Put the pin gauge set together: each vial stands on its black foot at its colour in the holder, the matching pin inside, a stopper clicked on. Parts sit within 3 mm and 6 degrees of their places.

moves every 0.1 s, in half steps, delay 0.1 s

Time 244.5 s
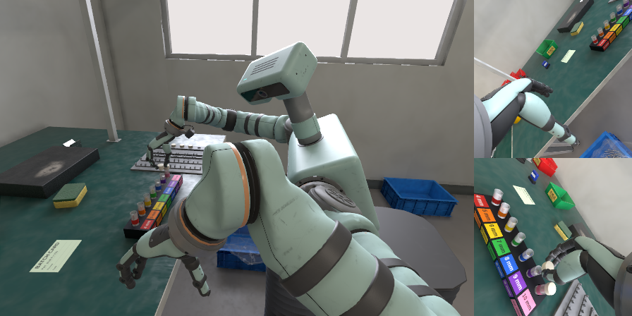C526 R440599437501600501404501474014t513527604i520553605m505553605e495581504 L479575310500600500598500480080t513510603i518411604m503410605e556569272

hold
hold
hold
hold
hold
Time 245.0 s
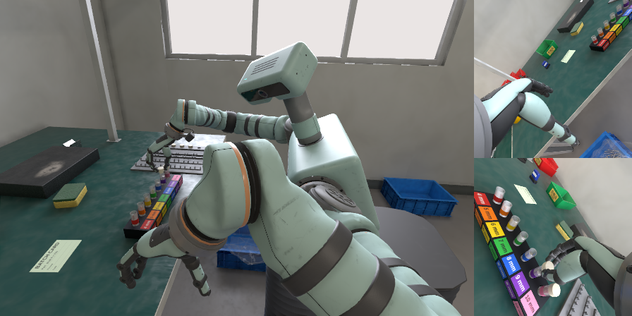C526 R440600436500600501404501473014t513527604i520553605m505553605e495582504 L479575310500600500598500480080t513510603i518411604m503410605e556569272

R501496504
hold
hold
hold
R506500501497498500500t501520492i499489496m500490495
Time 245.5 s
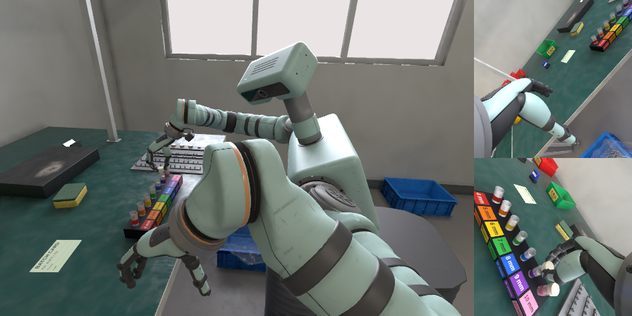C526 R440600437500600501404501473014t513527604i520553605m505553605e495582505 L479575310500600500598500480080t513510603i518411604m503410605e556569272

R507502502t502527488i498485495m500486494
R505506504t503528488
R503510500m500486494
R503514500
